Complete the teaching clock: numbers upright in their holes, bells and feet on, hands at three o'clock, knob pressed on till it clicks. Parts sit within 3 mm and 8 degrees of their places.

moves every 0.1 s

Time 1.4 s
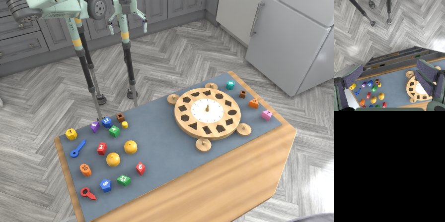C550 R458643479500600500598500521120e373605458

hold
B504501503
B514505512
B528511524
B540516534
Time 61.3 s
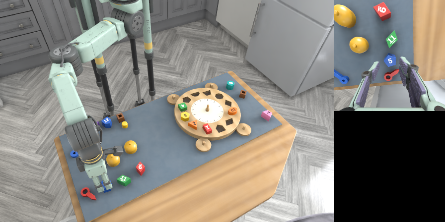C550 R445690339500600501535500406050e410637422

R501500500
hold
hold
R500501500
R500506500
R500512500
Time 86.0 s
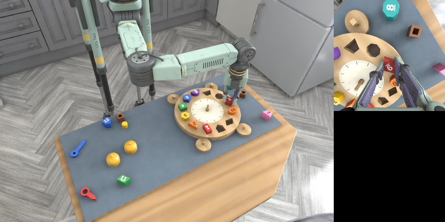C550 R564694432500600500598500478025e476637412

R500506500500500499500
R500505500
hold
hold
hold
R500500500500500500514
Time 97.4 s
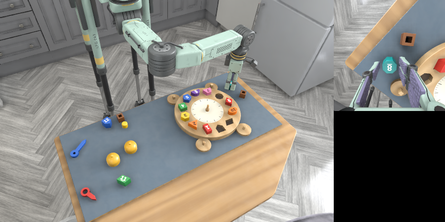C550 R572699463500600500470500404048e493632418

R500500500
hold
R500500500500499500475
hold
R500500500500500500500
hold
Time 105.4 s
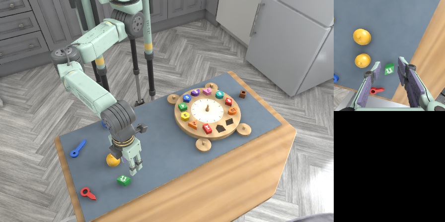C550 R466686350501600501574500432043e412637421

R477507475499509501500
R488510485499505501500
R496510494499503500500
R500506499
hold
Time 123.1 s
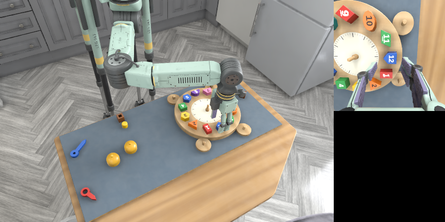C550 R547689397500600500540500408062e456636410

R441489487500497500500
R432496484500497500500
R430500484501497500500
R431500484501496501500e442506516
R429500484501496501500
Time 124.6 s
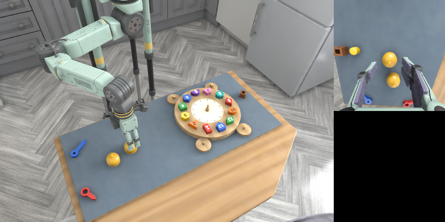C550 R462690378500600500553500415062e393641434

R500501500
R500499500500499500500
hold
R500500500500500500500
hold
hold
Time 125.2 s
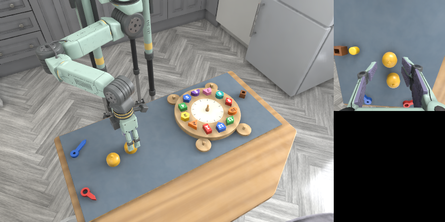C550 R462690378500600500554500416062e393642434

R500505500
R500513500
R500520500
R500523500
R500521500
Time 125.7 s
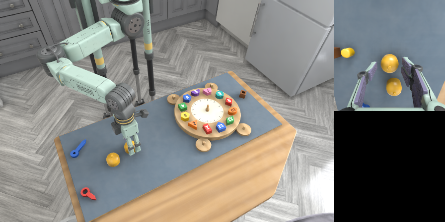C550 R462698378500600500553500415062e392645434

R500515500
R500508500
R500503500
hold
hold
R500500500500500500475
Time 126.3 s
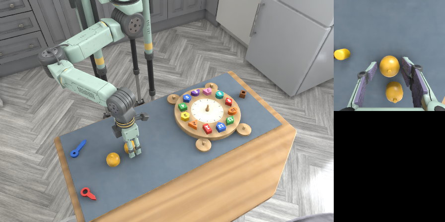C550 R462702378500600500553500415062e392647435

hold
hold
hold
hold
hold
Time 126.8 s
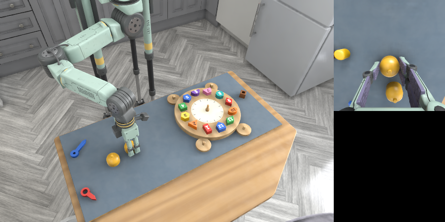C550 R462702378500600500553500415046e392647435

hold
hold
R500498500
R500491500
R500482500
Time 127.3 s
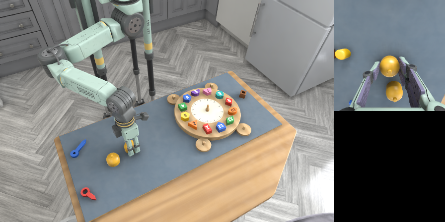C550 R462700378500600500553500415046e392646435

R503468500500499500500
R511461501500497500500
R532466501500494500500
R553479502500492500500
R565491503500491500500e544495468
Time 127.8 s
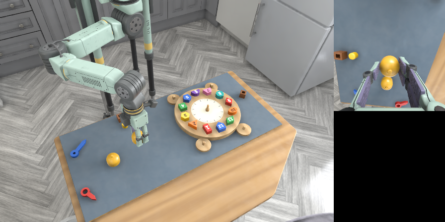C550 R474685378500600500560500420046e400638428

R568496503500491500500
R566500503500491500500
R568501503500490499500
R567501503500490499500
R563501503499491499500
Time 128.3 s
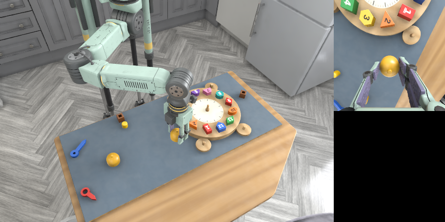C550 R510684379499600501572501431046e427636414

R558504503499492499500
R550508502499493500500
R534514501499495500500
R521519501499496499500
R508518500500498499500
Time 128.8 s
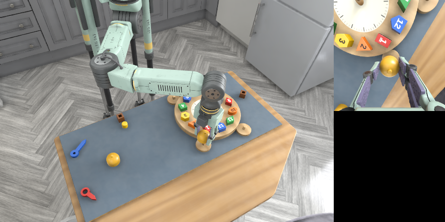C550 R532690381499600500580500440046e447637410

R502513500
hold
R499502500
hold
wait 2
R500500499
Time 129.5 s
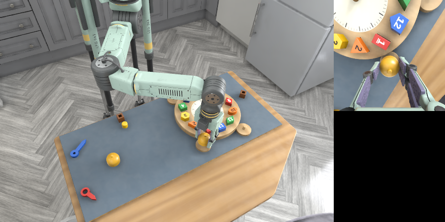C550 R532693381500600500580500440046e447639410

R500501499
hold
R500502500
R500502500
R500502500
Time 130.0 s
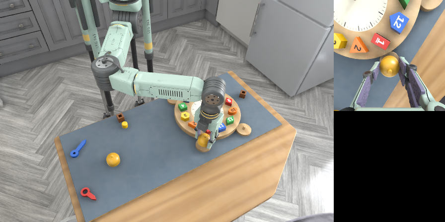C550 R532694380500600500580500440046e447640410

R500502501
R500504501
R500506500
R500506500
R500506500
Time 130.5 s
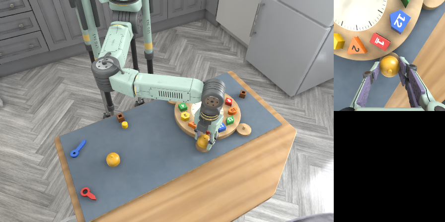C550 R532696381500600500580500440046e447641410

R500506500
R500505500
R500504500
hold
R499501500
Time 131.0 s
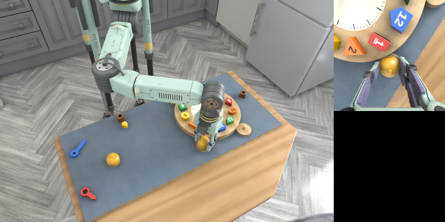C550 R532699381500600500580500440046e447642410

hold
hold
R500501500500500500516
hold
hold
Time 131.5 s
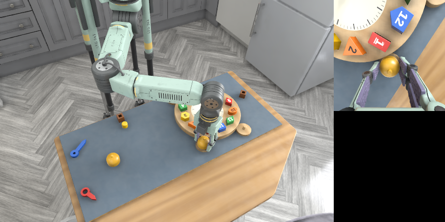C550 R532699381500600500580500440051e447642410

hold
hold
R500494500
R500485500e501496499
R494474498500502500500
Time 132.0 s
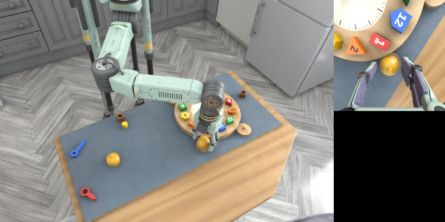C550 R532696381500600500580500440062e447641410

R485467497500505500500
R467472493500510500500
R447483489500516500500
R432495487501519500500
R429499486501520500500
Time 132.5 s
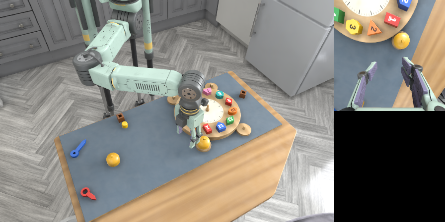C550 R515685377500600500568500427062e429636413

R431500487500519501500
R429500486500520501500e451503522
R430500486500519500500e457505522
R430500486501519500500
R433501487501519501500
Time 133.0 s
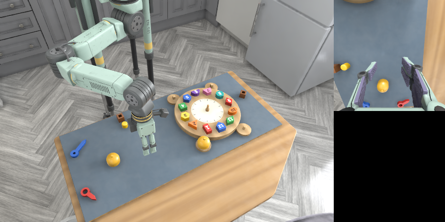C550 R475685369501600500536500407062e404638425

R435502488500518501500
R446504490500515501500
R457507492500512500500
R471510494500509500500
R485512497500505501500
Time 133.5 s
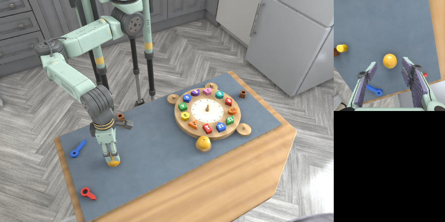C550 R449688365501600500510500401062e392639435

R495509499500502501500
R500504499
hold
R500500500
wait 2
R500501500
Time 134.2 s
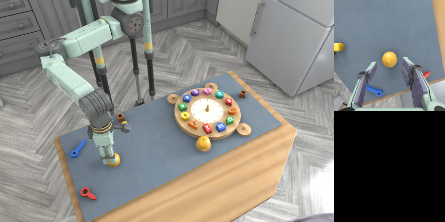C550 R447690364500600500509500400062e392640435

R500508500
R500516500
R500522501
R500523500
R500519500
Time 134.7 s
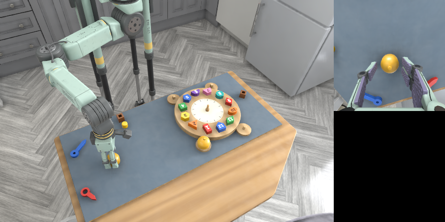C550 R447699364500600500509500400062e392644435

R500513500
R500505500
hold
R500500500
hold
R500500500500500500475
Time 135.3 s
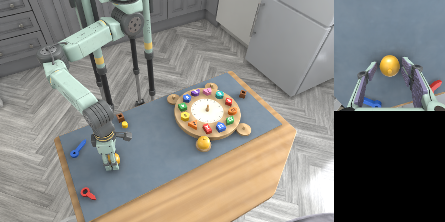C550 R447701364500600500509500400062e392645435

hold
hold
hold
hold
hold
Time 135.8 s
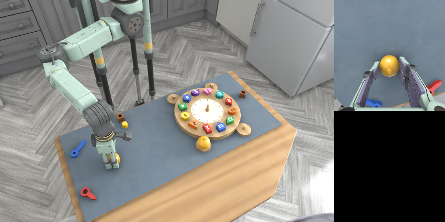C550 R447701364500600500509500400046e392645435

hold
hold
R500499500
R500492500
R501482500e500496500
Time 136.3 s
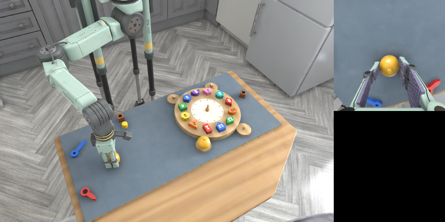C550 R447700364500600500509500400045e392645435

R504468501500501500500
R511461503
R532465508500502500500
R553478514500502500500
R564491518500503500500
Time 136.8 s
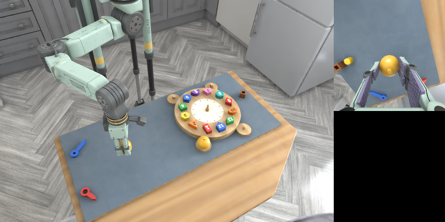C550 R460685367500600500506500400045e396638431

R567497519501503500500
R568500519501503500500
R568501518500503500500
R567500518500503499500
R566500518500503499500e543502480
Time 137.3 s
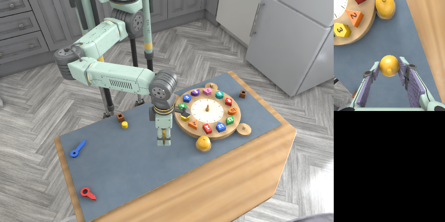C550 R498684378499600500500500400045e416635419

R567500518500503499500
R566500518
R566499518500502499500
R567500518500503499500
R568500518499503500500
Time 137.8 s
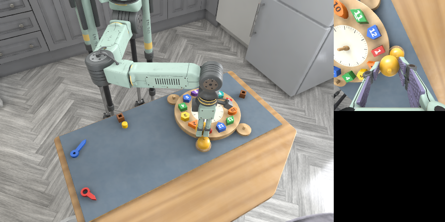C550 R533684387500600501495501400045e444634410

R566500518499503500500
R566500518499503499500
R564501517499503499500
R559503516500502499500
R550507513500502499500
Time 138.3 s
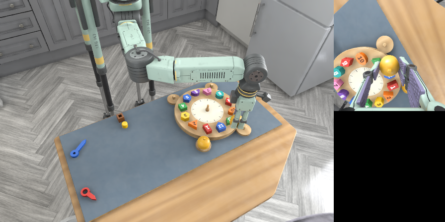C550 R566685397499600501490501400045e476633412

R537514509499502499500
R524519506
R511518502
R503514500
R500508499
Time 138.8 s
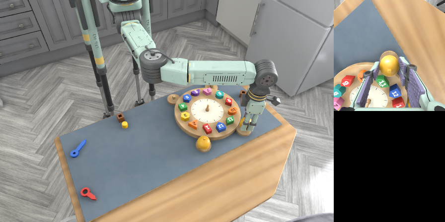C550 R575693399500600500489500401045e486636415

hold
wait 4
R500501500
R500502501
R500503501
R500504500
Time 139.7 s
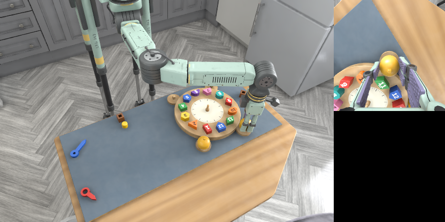C550 R575694399500600500489500401045e486637415

R500505500
R500506500
R500506500
R500506500
R499506500
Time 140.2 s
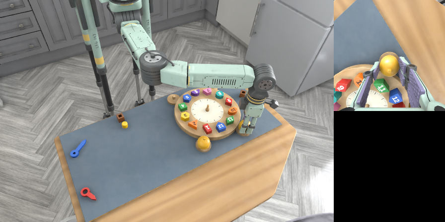C550 R575697399500600500489500401045e486638415

R499505500
R500504500
hold
hold
R500501500500500500510
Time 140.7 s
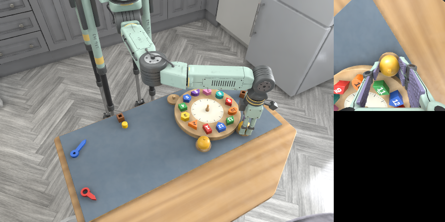C550 R575698399500600500489500401045e486639415

R500500500500500500509
hold
hold
R500499499
R500493499e502501500
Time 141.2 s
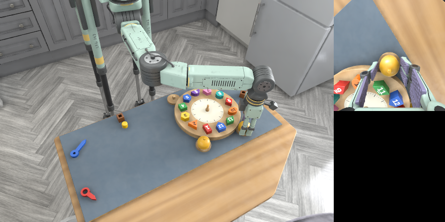C550 R575698399500600500489500401055e486639415

R500484501
R501473507500501500500
R503467516500503500500
R507475536500506500500
R510487554500509500500
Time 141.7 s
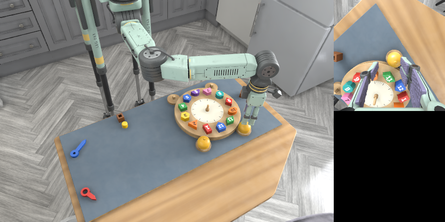C550 R576686406501600500484500401055e486634415

R512496565501511501500
R511499564501511501500
R510501561501510500500
R509503556500509500500
R508505544500507500500
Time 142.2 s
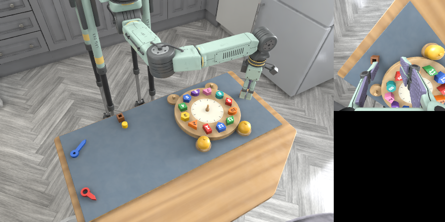C550 R582685436500600500468500405055e494633419

R507507535501506500500
R504510520501504500500
R502510509
R500507502
hold
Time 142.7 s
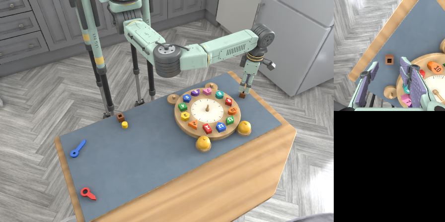C550 R584689448500600500461500408055e498634421

hold
hold
R500507500
R500514500
R500518500
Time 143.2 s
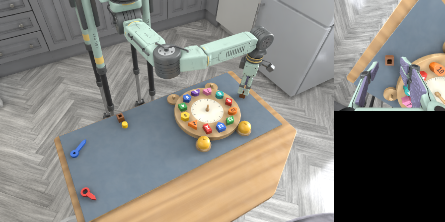C550 R584692448500600500461500408055e498636420

R500518500
R500515500
R500511500
hold
R500501500
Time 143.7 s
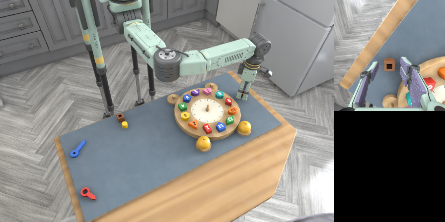C550 R584699448500600500461500408055e498639420

hold
hold
R500500499500500500461
hold
R500500500
hold
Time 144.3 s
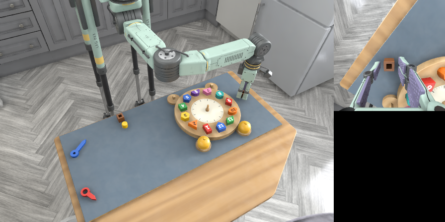C550 R584699448500600500461500408045e498639420

hold
hold
hold
hold
R500499500
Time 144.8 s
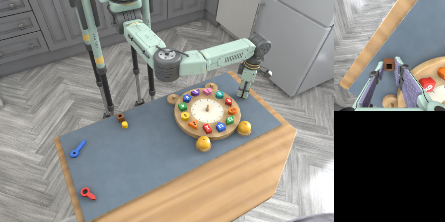C550 R584699448500600500461500408025e498639420

R500493500
R500484500
R499472500500502500500
R494464502500507501500
R477466508500517500500e486485494
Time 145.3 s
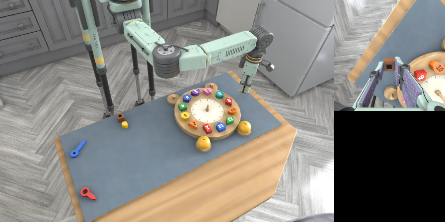C550 R583689448500600500457500410025e497634420

R458475515500527500500
R446487519501531500500
R445496520501531501500
R449504519501529502500
R458508516501524502500
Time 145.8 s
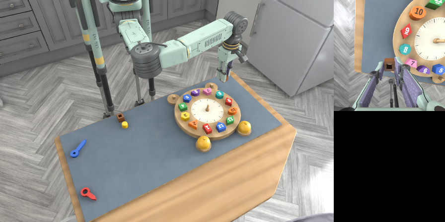C550 R558682457501600499418501442025e479629414

R470515511501519501500
R482519507501513501500
R491519504501508501500
R497514501
R500507500
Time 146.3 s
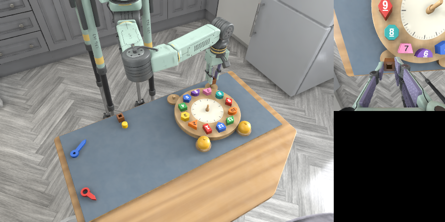C550 R549690461500600500408500461025e473632412

hold
hold
R500500500
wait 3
R501501500
hold
R500502500
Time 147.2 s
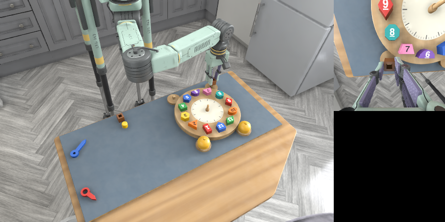C550 R550691461500600500408500461025e473632412

R500502500
R500502500
R500503500
R500505500
R500506500
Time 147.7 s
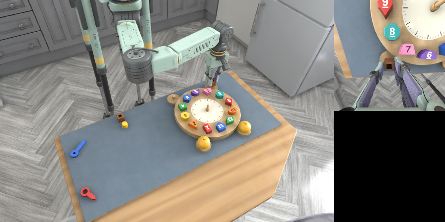C550 R550693461500600500408500461025e473633412

R500506500
R500506500
R500506500e501506500
R500505500e499506499
R500503500
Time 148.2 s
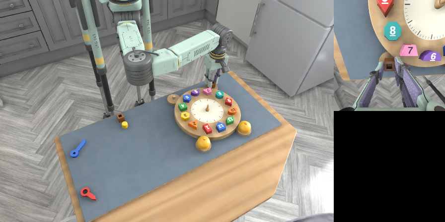C550 R550696461500600500408500461025e473635412

R500501500
hold
hold
R500500500499500500514
hold
hold
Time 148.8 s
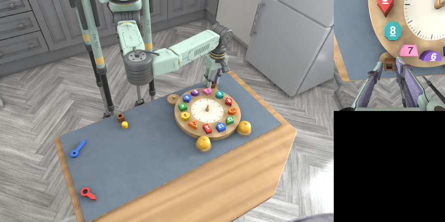C550 R550696461500600499408500461036e474635412

hold
hold
hold
R500496500
R500489500
R493480497
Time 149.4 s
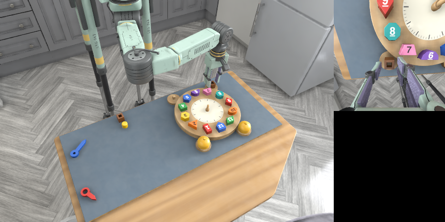C550 R550694461500600499408500461040e474634412

R481475491500499500500
R465478484
R451487477501499500500
R442495473501498500500e427508498
R439498471e425510505
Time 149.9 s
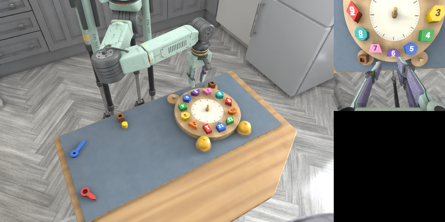C550 R527685450501600500409501458039e449632410

R439500471500498501500e422511511
R438501471e422512519
R439501472500499501500
R438501471500499501500
R438500471500498501500e428494544
